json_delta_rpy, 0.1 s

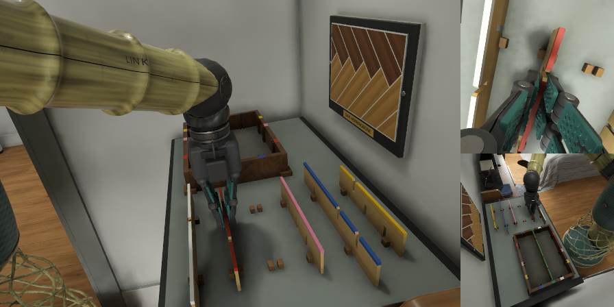R 702 -117 59, 0 0 -100, 100 7 0, 9. Camera 730 -582 410, 0 89 -45, 99 -6 -13

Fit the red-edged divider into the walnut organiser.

{"arm": {"grip": 0.00}}
